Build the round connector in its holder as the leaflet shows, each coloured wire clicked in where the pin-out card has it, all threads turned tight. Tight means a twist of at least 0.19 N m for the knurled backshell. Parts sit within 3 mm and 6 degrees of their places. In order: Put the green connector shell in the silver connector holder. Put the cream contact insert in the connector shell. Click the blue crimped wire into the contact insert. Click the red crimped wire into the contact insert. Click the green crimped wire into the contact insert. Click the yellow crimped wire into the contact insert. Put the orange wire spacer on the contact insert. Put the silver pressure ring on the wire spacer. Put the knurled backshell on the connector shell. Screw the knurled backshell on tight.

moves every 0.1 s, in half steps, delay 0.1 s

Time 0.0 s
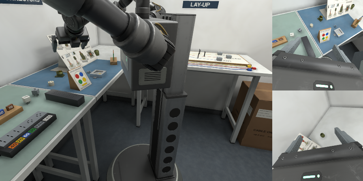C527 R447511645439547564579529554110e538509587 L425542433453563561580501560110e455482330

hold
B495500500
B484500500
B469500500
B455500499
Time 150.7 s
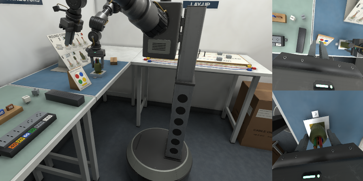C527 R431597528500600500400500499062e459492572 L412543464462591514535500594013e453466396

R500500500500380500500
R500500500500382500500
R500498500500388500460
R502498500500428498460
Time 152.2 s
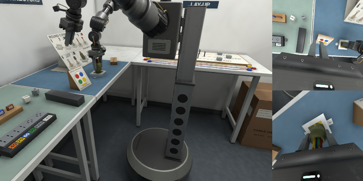C527 R431597528500600500435500424050e460491571 L412544464462591514535500594013e453466396

R500500502500616500500
R502500502500618500500
R502500502500620500500
R500500502500618500500
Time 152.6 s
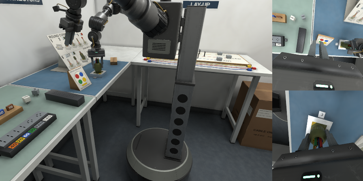C527 R431597528500600500400500495050e459497575 L412544464462591514535500594013e453466396

R502500502500614500500
R502500502500588500500
R502500502500560500500
R502500500500544500500
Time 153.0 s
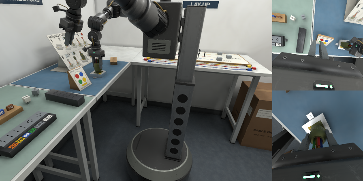C527 R431597528500600499423500564050e458502578 L412544464462591514535500594013e453466396

R502500500500540500500
R504500500500538500500
R504500500500544498500
R504500500500570498500e500500500
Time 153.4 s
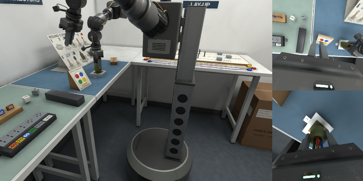C527 R431597528499600500441500581050e458504578 L412544464462591514535500594013e453466396

R504500500500598498500e500498500
R504500500500612498500e500498498
R504500500500616498500e500502500
R504500500500620498500e500496498
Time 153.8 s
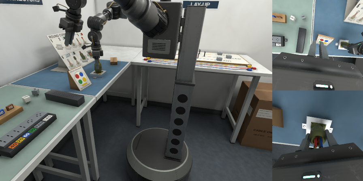C527 R431597528499600500506500600050e458504578 L412544464462591514535500594013e453466396

R504500498500618500500
R504500498500620500500e500496498
R504500498498618498500e500498498
R502500498498618498500e500494496
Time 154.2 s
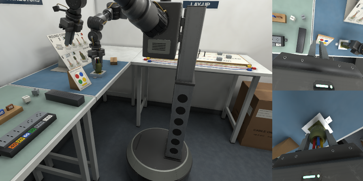C527 R431597529499600500578501562050e458504578 L412544464462591514535500594013e453466396

R502500496500618498500e500502500
R502500496500618500500e500500500
R502500496500618500500e500504502
R502500498500618500500e500500502
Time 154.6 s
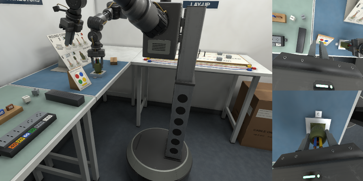C527 R431597528499600500599501485050e458504578 L412543464462591514535500594013e453466396

R500500498498618500500e500498500
R500500498498618500500e500500502
R500500498500620500500
R500500498500618500500e499510506
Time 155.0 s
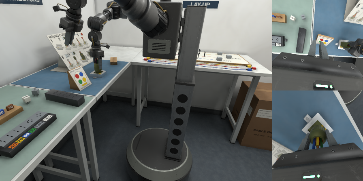C527 R431597528500600500555500416050e458505578 L412543464461591514535500594013e453466396

R500500500498610500512e500506502
R500500500498572500500
R500500500500524500500
R500500500500460500500
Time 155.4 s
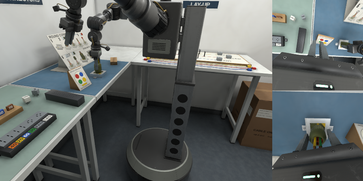C527 R431597528500600500496500400062e457506578 L412543464462591514535500594013e452466396

R500500500500410500500e503472494
R500500500500386500500
R502500500500382500500
R502498500500382500500
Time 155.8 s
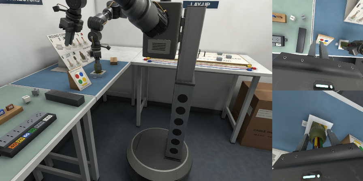C527 R431597528500600500553500415062e458501577 L412544464462591514535500594013e453466396

R500500502500382500500e504470482
R500500500500380500500
R500498500500380500500
R502498500500380500500
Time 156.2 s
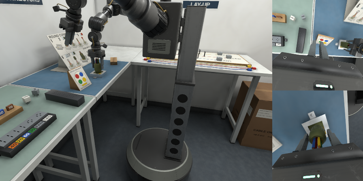C527 R431597528500600500598500482062e459495574 L412544464462591514535500594013e453466396

R500500500500382500500e503484490
R500500500500382500500e500498498
R500500500500382500500
R500500500500380500500e500502502
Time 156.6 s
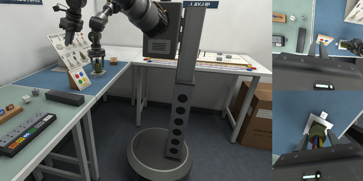C527 R431597528500600500579500561062e459493572 L412543464462591514535500594013e453466396

R500500500500380500500e500502504
R500500500500380500500
R500498502500382500500e500500500
R500498500500382500500
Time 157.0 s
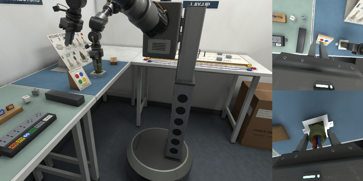C527 R431597528500600500508500600062e459493572 L412543464462591514535500594013e453466396

R502502500500382500500e500502504
R500500500500382500500e500502504
R502500500500382500500e499504506
R500500500498380500500e500502502
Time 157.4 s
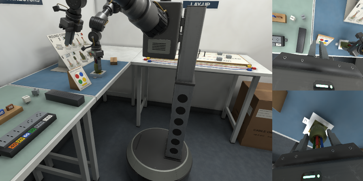C527 R431597528500600500431500573062e459494572 L412543464462591514535500594013e453466396

R500500500500382500500e500500502
R500500500500380500500e500500500
R500498500500382500500e500500500
R500500500500382500500e500498498
